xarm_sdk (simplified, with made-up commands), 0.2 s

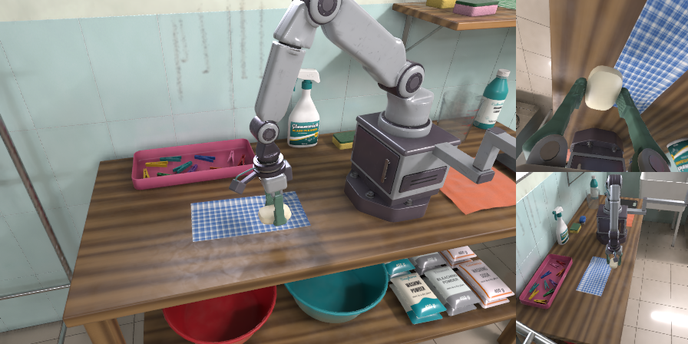R 362 48 85, -13 2 -99, -5 -100 -1, 49. Camera 607 623 622, -27 -78 -57, -94 33 0
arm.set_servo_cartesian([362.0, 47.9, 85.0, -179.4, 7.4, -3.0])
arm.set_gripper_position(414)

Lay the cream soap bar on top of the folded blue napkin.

arm.set_servo_cartesian([378.8, 3.1, 83.3, -179.7, 7.5, -1.0])
arm.set_gripper_position(336)
